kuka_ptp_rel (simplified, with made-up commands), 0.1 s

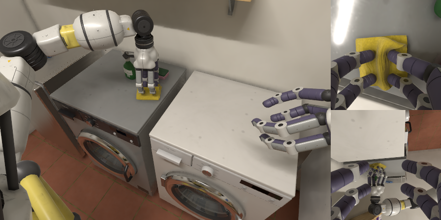R joints 92 39 -61 89 123 -80 -128, 710 -97 249, -6 77 -64, -100 -8 0, 70, tips 29 -48 235, 29 47 235, -29 47 235, -29 -48 235. L joints 116 51 -108 85 -73 93 68, 751 497 39, -3 -2 -100, 82 57 -4, 26, tips 29 15 235, 29 -36 234, -29 -34 234, -29 16 235. Torso joints 439. Camera 230 -129 704, 49 48 -73, 67 -74 -4

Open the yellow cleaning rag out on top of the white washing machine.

L: PTP_REL {A1 -0.08, A2 0.02, A3 -0.01, A4 -0.01, A5 -0.04, A6 -0.07, A7 -0.03}
L: GRIP(20.7)
L: SET_thumb({thumb_x 0.0, thumb_y -2.3, thumb_z -0.2})
L: SET_index({index_x 0.0, index_y -1.7, index_z 0.1})
L: SET_ring({ring_x 0.0, ring_y -1.5, ring_z -0.3})
